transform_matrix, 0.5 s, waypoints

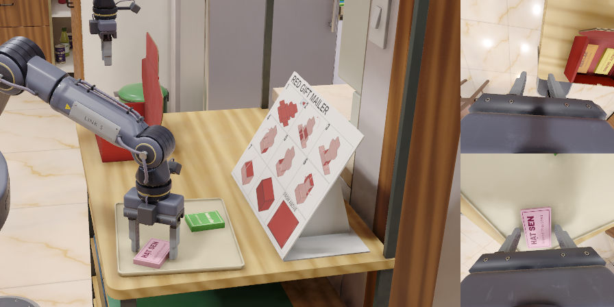R 469 -536 22, 0 0 -100, 84 -54 0, 72. L 469 292 174, 0 0 -100, 3 -100 0, 44. Base. Camera 257 -1865 816, 24 88 -40, 97 -25 3
right matrix: 0.536 0.844 0.000 0.469 0.844 -0.536 0.004 -0.536 0.003 -0.002 -1.000 0.022; gripper: 0.072
left matrix: 1.000 0.029 -0.002 0.469 0.029 -1.000 0.001 0.292 -0.002 -0.001 -1.000 0.174; gripper: 0.044
base: 0.000 0.000 0.000

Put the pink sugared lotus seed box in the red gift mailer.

right matrix: 0.536 0.844 -0.004 0.469 0.844 -0.536 0.005 -0.537 0.003 -0.006 -1.000 0.020; gripper: 0.045
left matrix: 1.000 0.029 -0.001 0.469 0.029 -1.000 0.000 0.292 -0.001 0.000 -1.000 0.174
